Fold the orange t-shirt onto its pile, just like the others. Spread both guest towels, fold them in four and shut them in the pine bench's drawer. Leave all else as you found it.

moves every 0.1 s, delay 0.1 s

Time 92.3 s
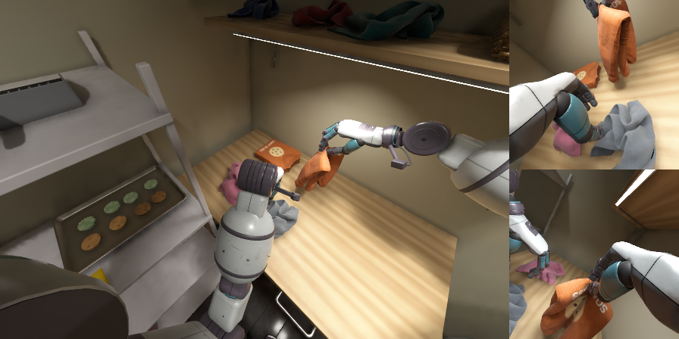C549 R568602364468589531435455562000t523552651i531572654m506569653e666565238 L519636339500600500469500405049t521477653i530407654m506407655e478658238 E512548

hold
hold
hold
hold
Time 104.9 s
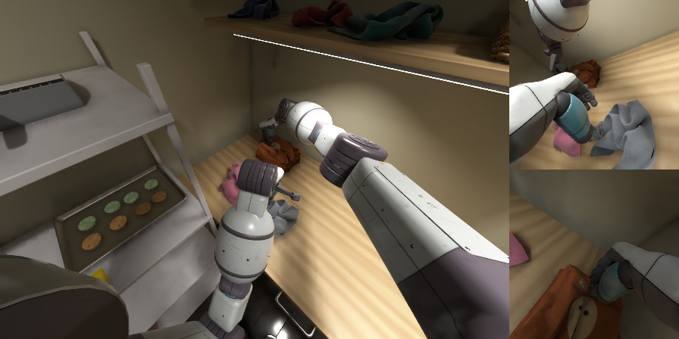C549 R520656442505600495428507569003t522548652i530572655m506572654e561576322 L519637339500600500469500405049t521477653i530407654m506407655e478658238 E512548

Rm499502500
Rt499490501i500503500m500503500
hold
Rt499492500
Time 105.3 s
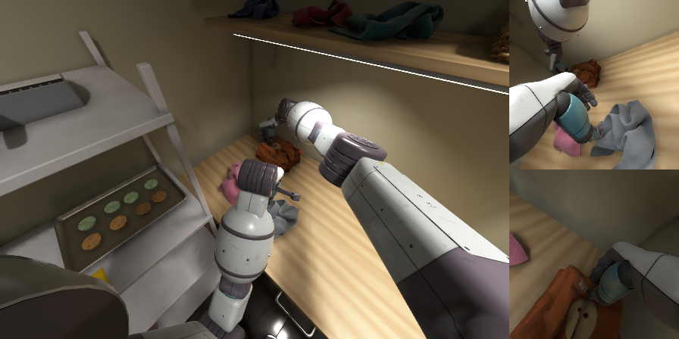C549 R520656442505600495428507569015t521540653i530575655m506576654e561576322 L519637339500600500469500405049t521477653i530407654m506407655e478658238 E512548

Ri500501500m500501500
R500500500t500494500i500503500m500503500
R500499500
Rt500493500i500505500m500505500
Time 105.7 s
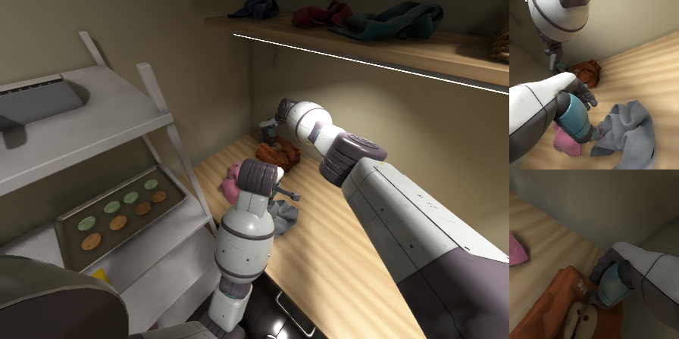C549 R520656442505600495428507569024t521534653i530578655m506578654e561576322 L519637339500600500469500405049t521477653i530407654m506407655e478658238 E512548

R500498500i500503500m500503500
R501496500501500501500t500494500i500504500m500504500
R501491499503500502500m500503500
R503486498503500503500i500503500m500503500e534499496
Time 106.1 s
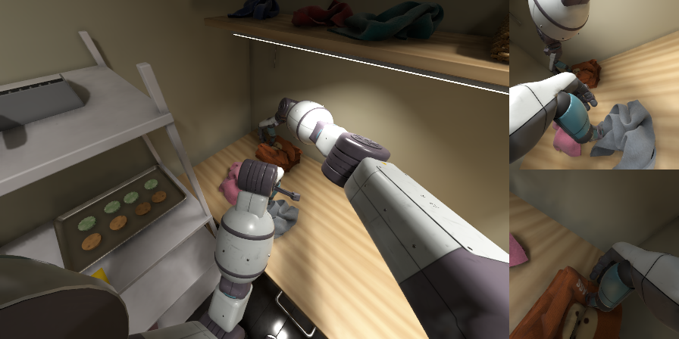C549 R520654442504600496428506569034t521528653i530583655m506583654e563576322 L519637339500600500469500405049t521477653i530407654m506407655e478658238 E512548

R502482497503500504500t501501500i500503500m500503500e534497495
R503481497503500505500t501503500e531496495
R502482496503500504500e528498494
R504484495502502503500t500502500e525497494
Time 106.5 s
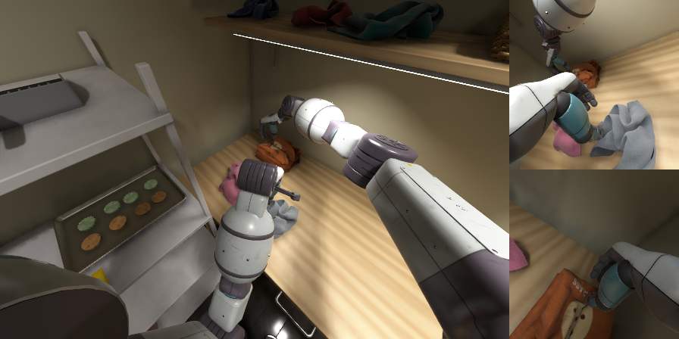C549 R520648442500600501428500569037t521528653i530586655m506586654e576575320 L519636339500600501469501405049t521477653i530407654m506407655e478658238 E512548

R506486494500503501500e523495495
R511487491499504500500e526493494
R513489487499504500500
R518487484499504500500
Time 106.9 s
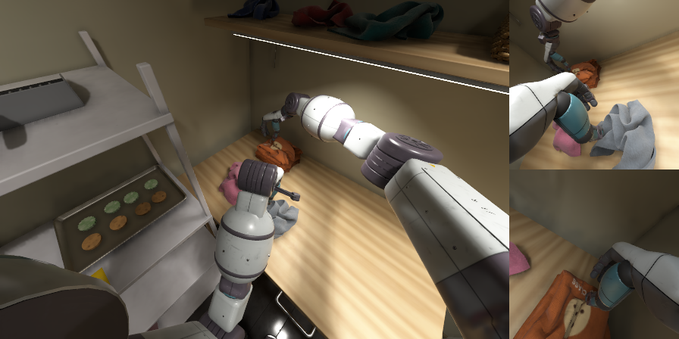C549 R524642438498600502431498572036t522530653i530586655m506586654e586573318 L519637339500600500469500405049t521477653i530407654m506407655e478658238 E512548

R521487480499504500500
R525490476499504499500
R527490474499504499500
R530489473499504500500e543489479
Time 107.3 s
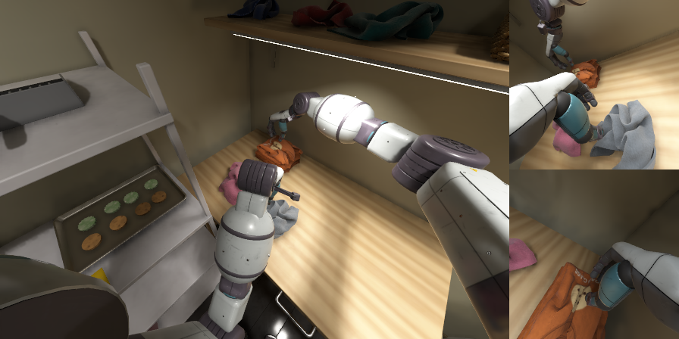C549 R532637430500600502435498576036t522530653i530586655m506586654e602571313 L519637339500600500469500405049t521477653i530407654m506407655e478658238 E512548

R532490470498504500500
R535490468498504500500
R533491468499504500500
R523495479
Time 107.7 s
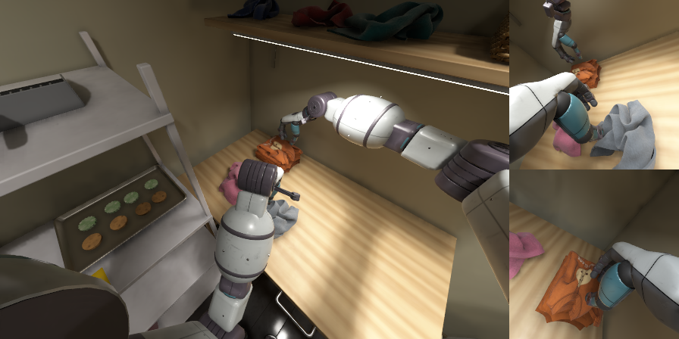C549 R546633418500600501440499580036t522530653i530586655m506586654e620567304 L519637340500600500469500405049t521477653i530407654m506407655e478658238 E512548

hold
hold
hold
hold
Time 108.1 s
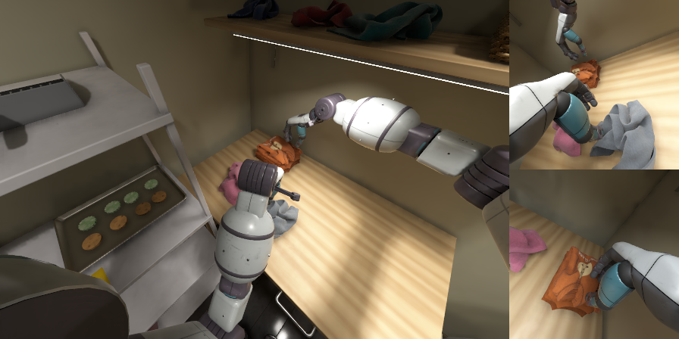C549 R550632414500600501441499581036t522530653i530586655m506586654e627566298 L519637339500600500469500405049t521477653i530407654m506407655e478658238 E512548

R501499499
R501499499500501500500t500499500i500501500m500501500
R498500500500506500500
R496502501500512500500t500498500i500502500m500502500e500494502
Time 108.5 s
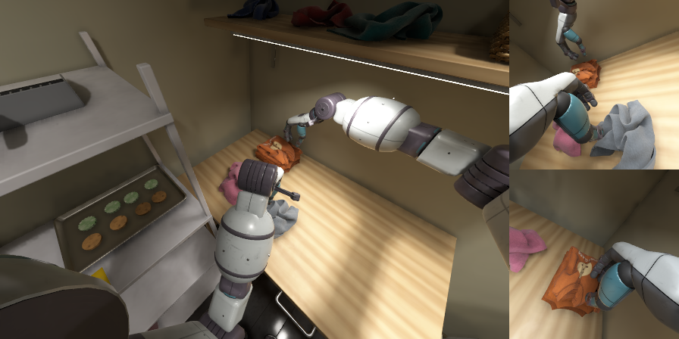C549 R550632415500600500442500581037t522529653i530587655m506587654e626566299 L519637340500600501469501405049t521477653i530407654m506407655e478658238 E512548

R495503501500516500500
R496503501500517500500t500498500m500502500
R496504500500517500500i500501500
R497504500500517499500t500498500i500502500
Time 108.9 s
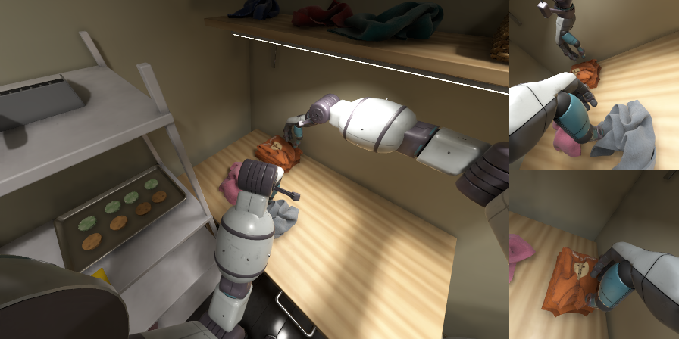C549 R548633415499600500461500592041t521528653i530588655m506589654e626565299 L519637340500600500469500405049t521477653i530407654m506407655e478658238 E512548

R496504500500516499500m500501500
R496505500500516499500t500498500m500502500
R496506500500516500500i500501500e494502505
R497506500500516500500t500498500i500501500
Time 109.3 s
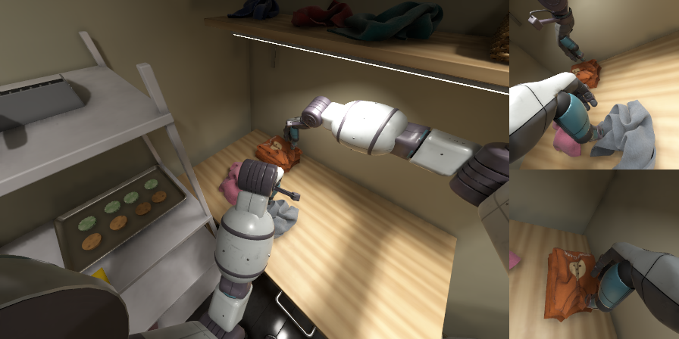C549 R547634415500600500480500598044t521526653i530590655m506590655e625566300 L519637340500600500469500405049t521477653i530407654m506407655e478658238 E512548

R498505501500517499500i500502500m500502500
R498505500500517499500m500501500
R497506500500517499500
R498507500500517500500
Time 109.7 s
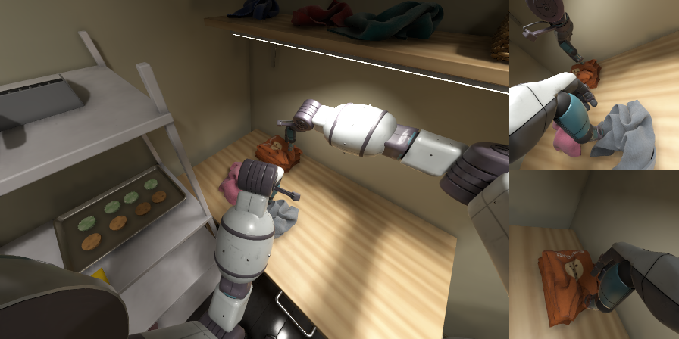C549 R546637415500600500507500600047t521524653i530592655m506592655e621567302 L519636339500600501469501405049t521477653i530407654m506407655e478658238 E512548

R498508500500517500500
R498509500500517499500e486504508
R498511500500517499500
R498510500500517499500
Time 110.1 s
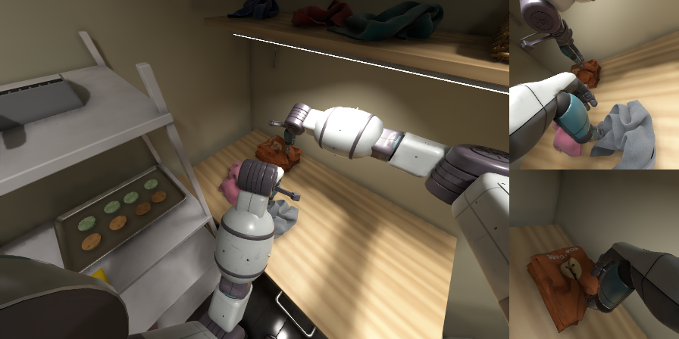C549 R545640415500600500531500595047t521524653i530592655m506592655e617570305 L519637339500600500469500405049t521477653i530407654m506407655e478658238 E512548

R498512500500517499500
R498511500500517499500
R499511500500517499500
R499511500500516499500e483506507
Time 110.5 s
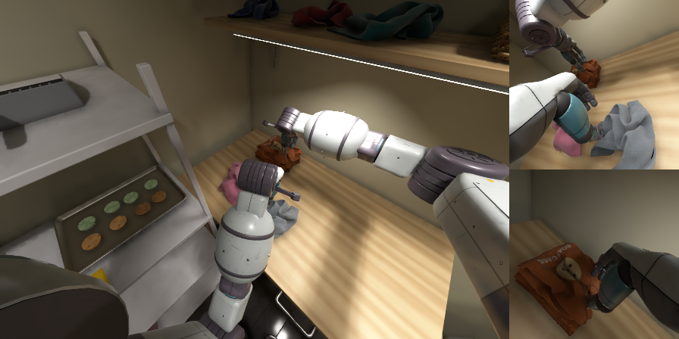C549 R544644415500600500553500585047t521524653i530592655m506592655e610574307 L519637339500600500469500405049t521477653i530407654m506407655e478658238 E512548

R499512500500510500500e488505505
R500511500500504500500
R501513499
R500513500
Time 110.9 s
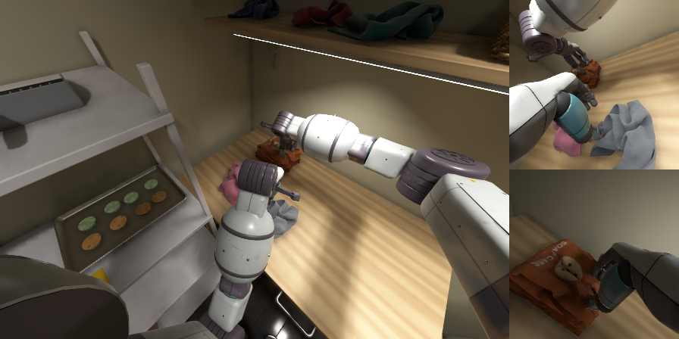C549 R544649415500600500563500578047t521524653i530592655m506592655e606576309 L519637339500600500469500405049t521477653i530407654m506407655e478658238 E512548

R500514500
R499514500
R500509500
hold
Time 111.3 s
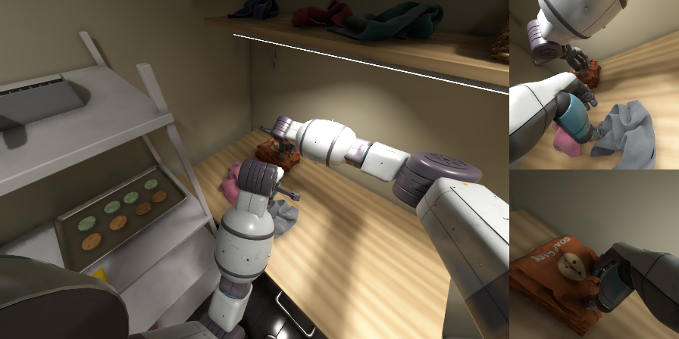C549 R544654415500600500563500578047t521524653i530592655m506592655e604579309 L519637339500600500469500405049t521477653i530407654m506407655e478658238 E512548

R501502500
Rt501499501
hold
Rt501498501i500501500m500501500
R501502501t500497500i500503500m500502500
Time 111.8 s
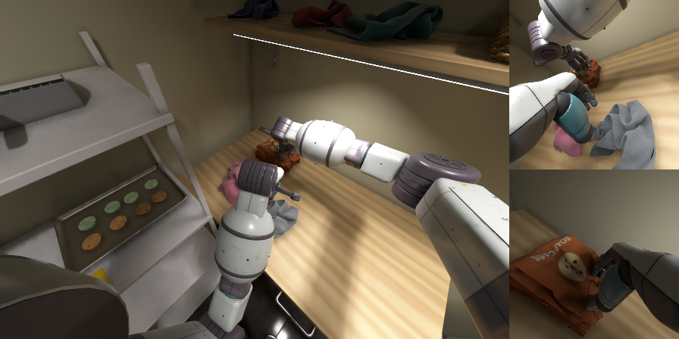C549 R544654415500600501563500578048t521524653i530592655m506592655e604580309 L519637340500600500469500405049t521477653i530407654m506407655e478658238 E512548

R502503501t500498500i500502500m500501500
R503504502t500494500i500505500m500504500
R503503502500501500500t501497500i500502500m500501500
R503502502t501493500i500506500m500504500
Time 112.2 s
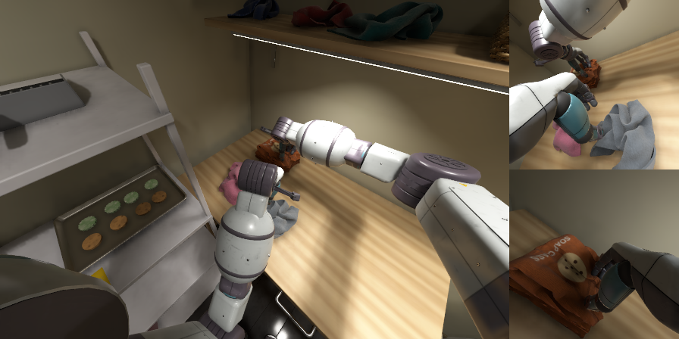C549 R544655415500600500563500578051t521522654i530593654m506594655e604580309 L519637340500600500469500405049t521477653i530407654m506407655e478658238 E512548

R503503502500502499500t500496500i500504500m500501500
R503502503t500493499i500508500m500504500
R503502503t500496499m500501500
R503502503500501500500t500493500i500509500m500504500
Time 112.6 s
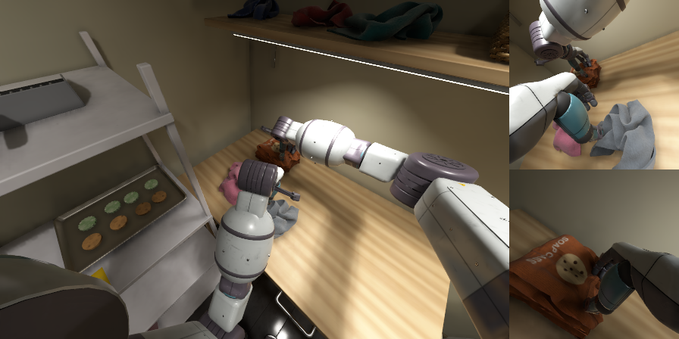C549 R545655416500600500564500577061t521516653i530598654m506598655e604580309 L519637340500600500469500405049t521477653i530407654m506407655e478658238 E512548

R503502502500502500500t501496500m500502500
R503502502t501493500i500508500m500505500
R503502502t501496500m500502500
R502502502500501500500t500493500i499507500m500505500
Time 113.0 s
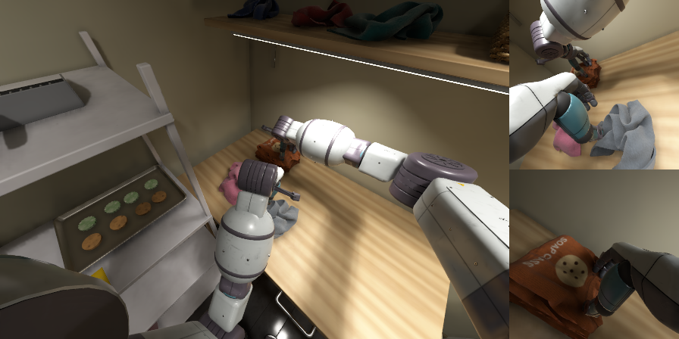C549 R546655417500600500565500576072t522511653i530606654m506602655e603580309 L519637340500600500469500405049t521477653i530407654m506407655e478658238 E512548

R502502502500502500500t500496500i500504500m500502500
R502502502t500493500i500506500m500505500e498497502
R503502502t500496500i500504500m500503500
R503501502500501499500t501493500i500507500m500507500
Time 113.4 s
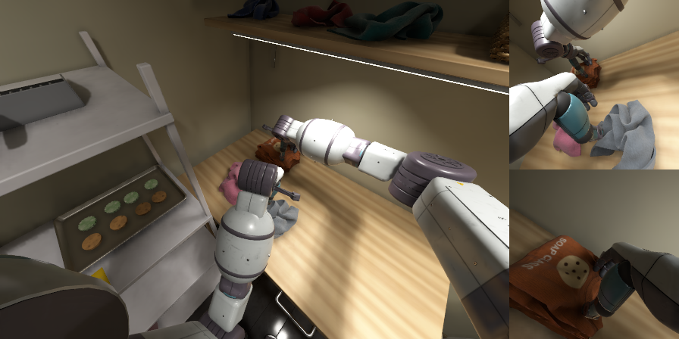C549 R547655418500600500567500574081t521506653i530610654m506606654e603580310 L519637340500600501469501405049t521477653i530407654m506407655e478658238 E512548

R502502502500502500500t501496500i500505500m500504500
R502501503500502500500t501493500i500507500m500507500
R503502502
R502501502500501499500t501492500i500508499m500508500
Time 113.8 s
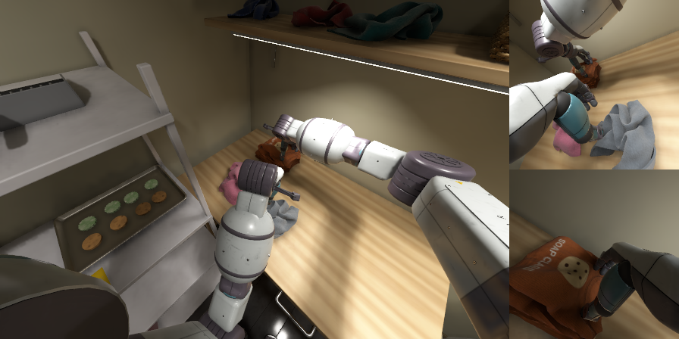C549 R548655419500600500568500573091t521502653i530615655m506612654e602579310 L519637340500600500469500405049t521477653i530407654m506407655e478658238 E512548

R502501502t501490499i500510498m500509499
R501501502500501500500t500490499m500509499
R501502501i500509499m500502500
Ri501507499m500498500
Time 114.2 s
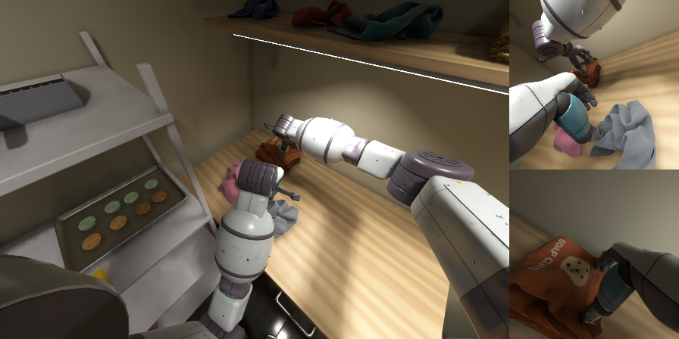C549 R549655419500600500569500572107t521493653i529620654m506622654e602579310 L519637340500600501469501405049t521477653i530407654m506407655e478658238 E512548

Rt500504501i500498501m500498501
Rt500511502i500492501m500497501
Rt500516502i500489501m500496501
Rt501516502i500490501m500496500
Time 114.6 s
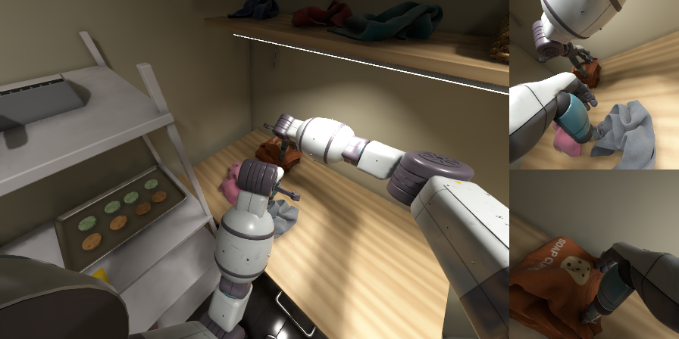C549 R549655419500600500569500572100t521497654i530616655m506619655e602580310 L519637340500600501469501405049t521477653i530407654m506407655e478658238 E512548

Rt501511501
Rt501504500i500498500m500498500
Rt501500499i500501499m500499500
Rt501499499
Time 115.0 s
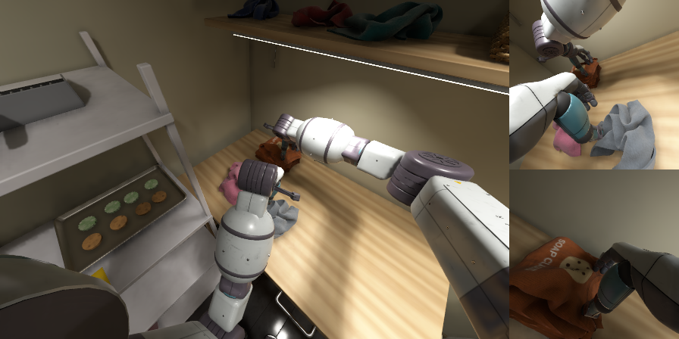C549 R549655419500600500569500572086t521506654i530610656m506615655e602579310 L519637340500600501469501405049t521477653i530407654m506407655e478658238 E512548

Rm500499500
Ri500499500m500498500
R500500500
R500495500
R500489500
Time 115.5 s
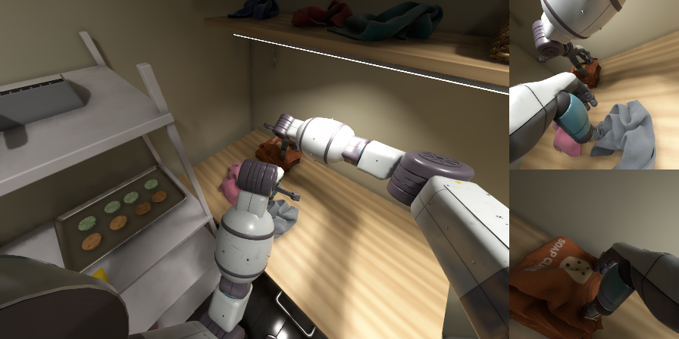C549 R549655419500600500569500572087t521505653i530610655m506614655e602579310 L519637340500600500469500405049t521477653i530407654m506407655e478658238 E512548

R500485500
R499484499t500499500
R499483499500496500500i500501500
R499482499500492500500t500498500i500502500e511488499
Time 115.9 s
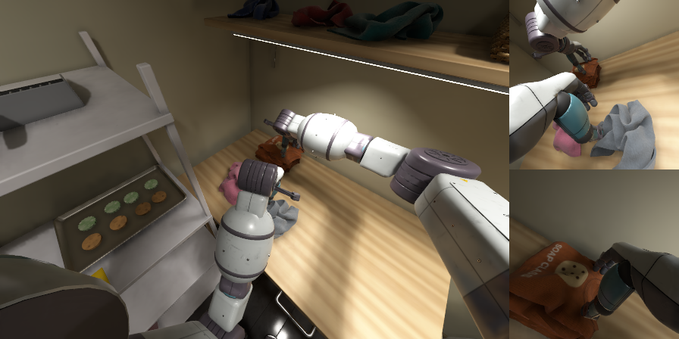C549 R549650419500600500569500572086t521505654i530610655m506613655e603577310 L519637340500600500469501405049t521477653i530407654m506407655e478658238 E512548

R500481498500491500500i500503500e514486497
R501480497500491500500t500501500i500500499m500498500
R500480496500490500500t500501500i500499500m500499500
R500481496500490500500t500507500i500496500m500498500
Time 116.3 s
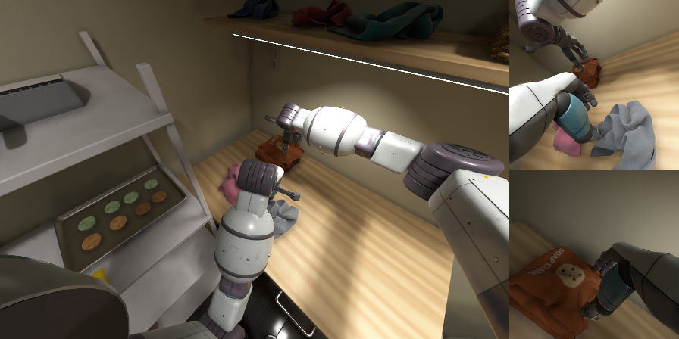C549 R549641418500600501559499581087t521504654i530611654m506613655e608573309 L519637339500600500469501405049t521477653i530407654m506407655e478658238 E512548

R500487497t500501500i501500500
R500495499499498501500t500503500i500497500m500498500
Rt500498500i500502500m500499500
hold
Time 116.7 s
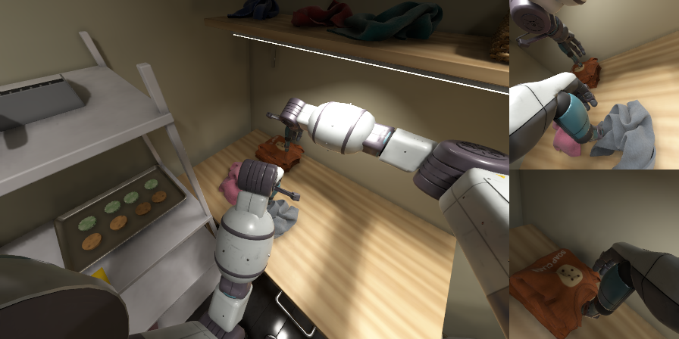C549 R549637417500600500553500585082t521507654i530609655m506611655e612570308 L519637340500600500469500405049t521477653i530407654m506407655e478658238 E512548

R500500500500500500500i500502500
R496500503
R488501509500501500500t500504500i500497500m500498500
R481502515t500500499i500499500m500499500
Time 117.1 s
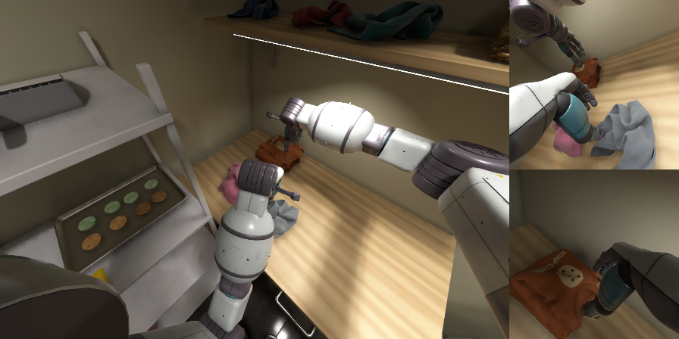C549 R548637418500600500553500585084t521506654i530611655m506611655e611570308 L519637340500600501469501405049t521477653i530407654m506407655e478658238 E512548

R478503517500502500500t500503500i500496500m500496500e474499514
R480504516t500504500i500495500m500495500
R482504514501502499500t500505500m500495500
R484504512t500504500i500495500m500495500
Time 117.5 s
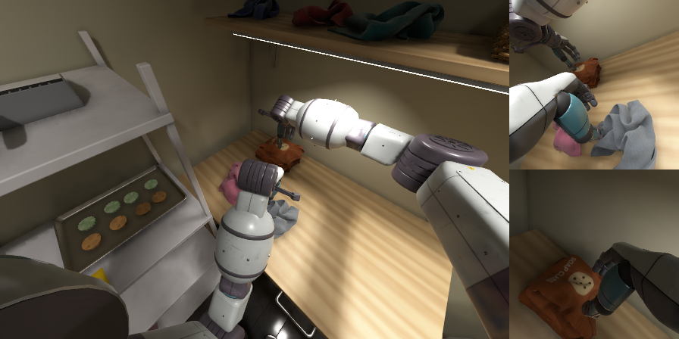C549 R540638424500600499555501584075t522510653i530605655m506606655e602570313 L519637339500600500469500405049t521477653i530407654m506407655e478658238 E512548

R485504512501502500500t500504500i500495500m500495500
R488505511t500504500i500495500m500495500
R489507509500502500500t500504500i500495500m500495500
R492507506t500504500i500495500m500495500
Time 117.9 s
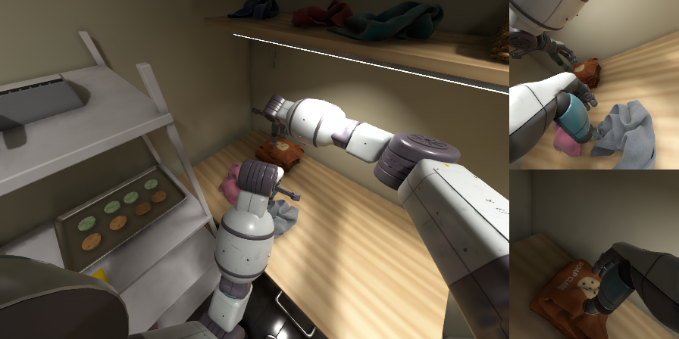C549 R534640429500600500557500582064t522515653i530600655m506600655e592572316 L519637339500600501469500405049t521477653i530407654m506407655e478658238 E512548

R494507505500502500500t500504500i500495500m500495500
R496507503t500504500i500496500m500496500
R497509502500502500500t500504500m500497500
R499511501t500501500m500499500e494502501
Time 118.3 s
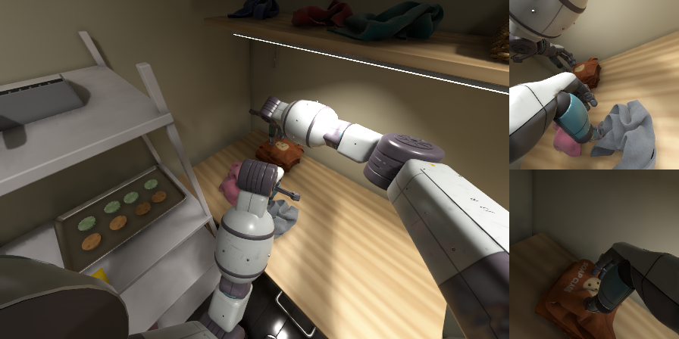C549 R531643431500600500559500581054t522520653i530594655m506594655e587573318 L519637339500600500469500405049t521477653i530407654m506407655e478658238 E512548

R499512501501502500500t500505499i500495499m500497499
R498513501501502500500t500501500i500499500m500499500
R499517501500502500500t500501500i500499500m500499500
R499518501i500502500m500501500
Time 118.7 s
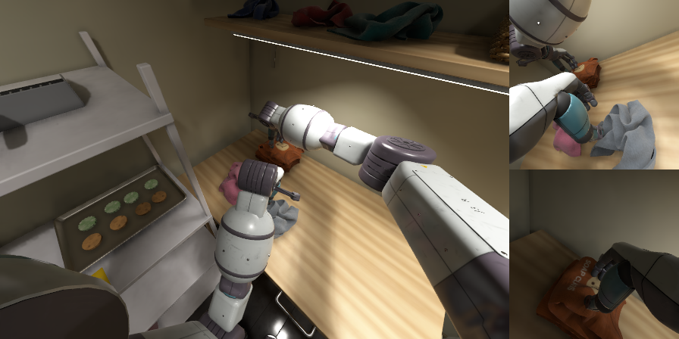C549 R531647431500600500561500579048t522523653i530591654m506592654e585575318 L519637340500600500469500405049t521477653i530407654m506407655e478658238 E512548

R500519501500502500500
R500515500
R500508500
hold
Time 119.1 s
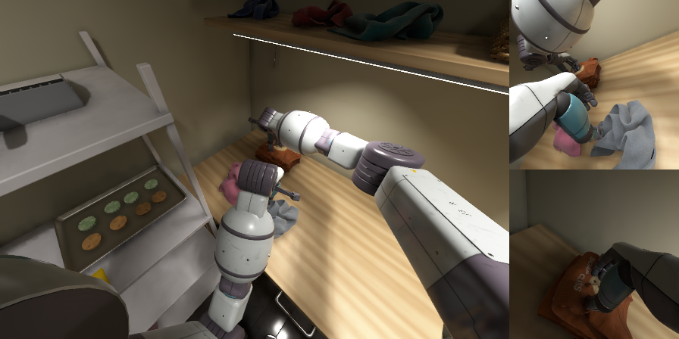C549 R531654431500600500563500578050t522522653i530593654m506593654e582579318 L519637339500600500469500405049t521477653i530407654m506407655e478658238 E512548

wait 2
Rt500501500i500501501
Rt500498500i500503501m500503501
R499502499i500504501m500504501
hold
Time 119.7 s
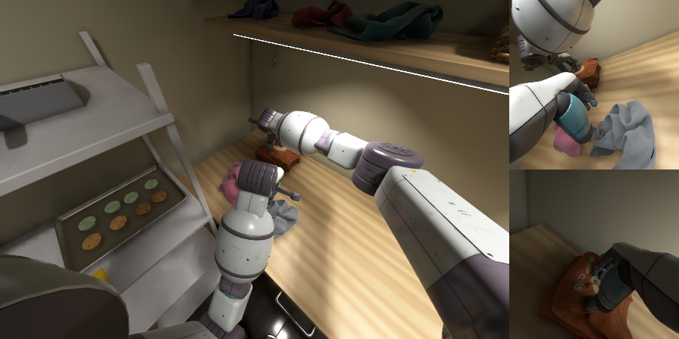C549 R531654432500600500563500578052t522522653i530594655m506594655e581579318 L519637340500600500469500405049t521477653i530407654m506407655e478658238 E512548

R499502499t500496500i500505500m500505500
Rt500497500i501503500m500503500
R499502499t500494500i501507499m499506500
Rt500496500i500504499m499503500
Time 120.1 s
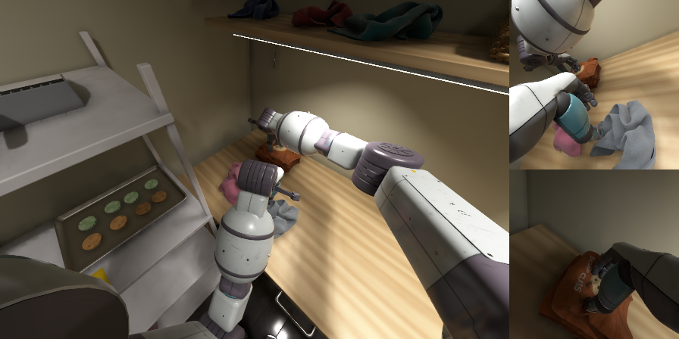C549 R531654431500600500563500578058t521519653i530597655m506598655e581579318 L519637340500600500469500405049t521477653i530407654m506407655e478658238 E512548

R499502499t500493500i500507499m500507500
Rt500496500i500505500m500504500
R499502499t500493500i500508500m500507500
Rt500494500i500507500m500506500
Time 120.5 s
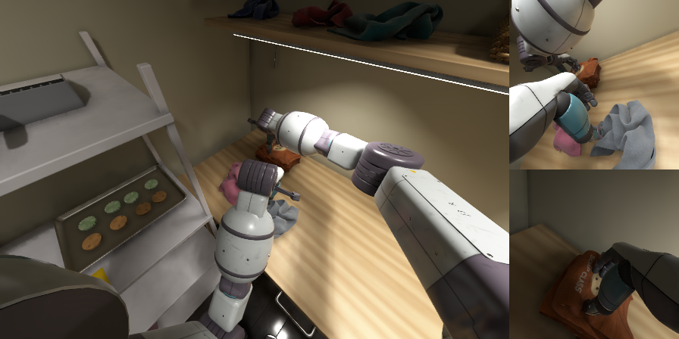C549 R530654431500600500563500578069t521514653i530603654m505603654e582579318 L519637340500600500469500405049t521477653i530407654m506407655e478658238 E512548

R500502499t500494500i500506500
R500500499
R500493499
R501486500t500503500i500497500m501500500e505490502
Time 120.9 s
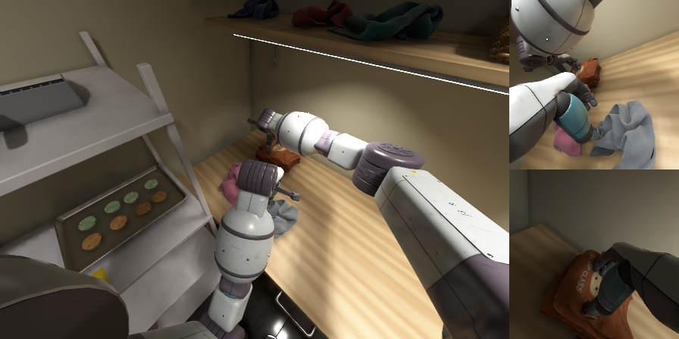C549 R530654431500600500563500578077t521510653i530607654m506607654e582579318 L519637340500600500469500405049t521477653i530407654m506407655e478658238 E512548

R501481500t500509500i500493500m500497500
R501480499t501514500i500490501m500495500
R500481499t501514499i500491500m500494500
R502482498t500495500i500503500m500499500
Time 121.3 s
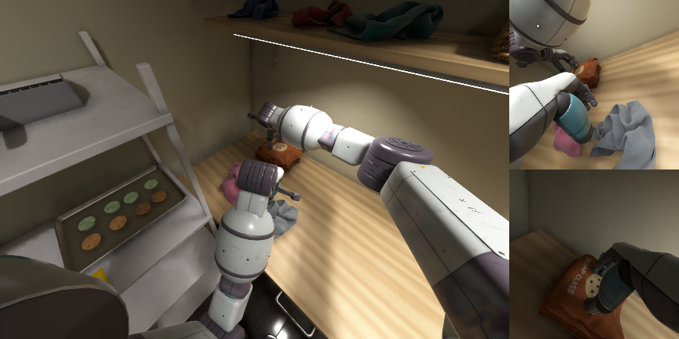C549 R530647430500600500563500578062t522519653i530600655m506604654e584575318 L519637339500600500469501405049t521477653i530407654m506407655e478658238 E512548

R505484493500497500500
R509487487500495500500i500506500
R513489484500494500500
R513489483499494500500e529492491
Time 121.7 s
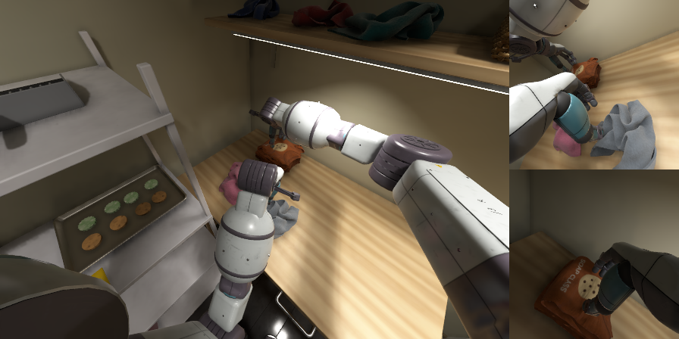C549 R532641427500600501560499580070t521513653i530604654m506604654e590573317 L519637339500600500469500405049t521477653i530407654m506407655e478658238 E512548

R512489483499494500500
R511490484499494500500
R511491484500494500500
R511490485500494501500
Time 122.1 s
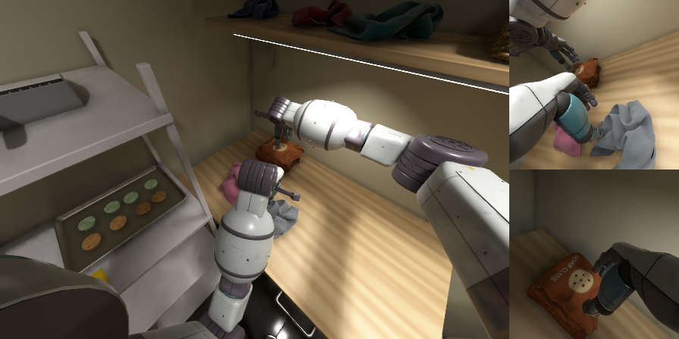C549 R537636420501600500552499585071t521512653i530604654m506604654e602570313 L519637339500600500469500405049t521477653i530407654m506407655e478658238 E512548

R507494490
hold
hold
hold
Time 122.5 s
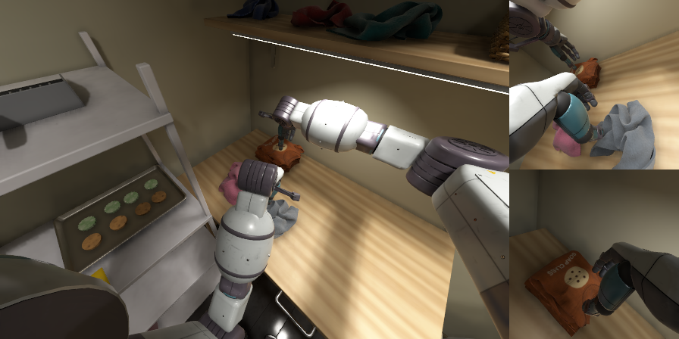C549 R540634417500600501548500587072t521512653i530604654m506604654e608570310 L519637339500600501469500405049t521477653i530407654m506407655e478658238 E512548

hold
hold
R501499500
R501499500
